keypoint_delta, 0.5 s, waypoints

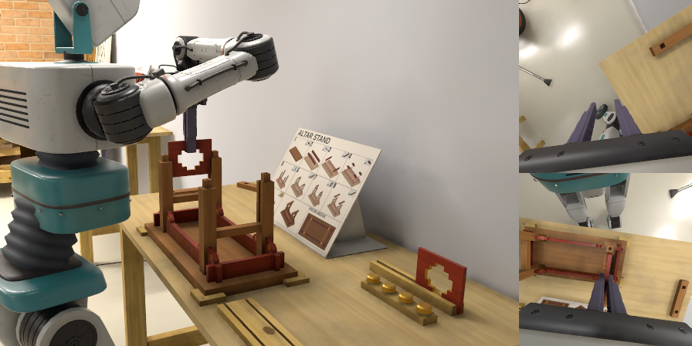R -182 248 1368, 0 100 -1, -45 0 89, 7. L -516 335 1612, 0 100 0, 100 0 7, 43. Base. Camera 494, 0 22 97, 100 -1 0

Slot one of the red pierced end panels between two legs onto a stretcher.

R500548500496500506503500494 B500500500
